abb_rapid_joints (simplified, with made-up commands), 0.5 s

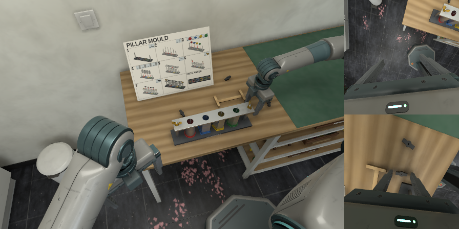R joints 84 59 -96 126 -100 82 -6, 475 -293 22, 0 0 -100, -96 28 0, 64. L joints 113 67 -76 125 -60 113 -115, 402 358 330, 0 0 -100, 0 -100 0, 128. Torso joints 697. Base. Camera 206 358 897, 46 -31 -83, -61 -79 -5
T_ROB_R: MoveAbsJ [83.8,58.9,-96.5,126.2,-99.9,82.5,-5.7], v10, fine, tool0;
T_ROB_R: g_MoveTo 64.0;
T_ROB_L: MoveAbsJ [113.4,67.4,-75.9,125.5,-60.2,112.5,-114.7], v10, fine, tool0;
T_ROB_L: g_MoveTo 128.0;
Set_torso [697.3];
Set_base [0.0,0.0,0.0];

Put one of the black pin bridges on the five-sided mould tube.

T_ROB_R: MoveAbsJ [83.3,58.9,-96.4,126.2,-100.4,82.3,-5.6], v10, fine, tool0;
T_ROB_R: g_MoveTo 24.0;
T_ROB_L: MoveAbsJ [113.3,67.4,-76.0,125.6,-60.3,112.4,-114.7], v10, fine, tool0;
Set_base [0.0,0.1,0.0];
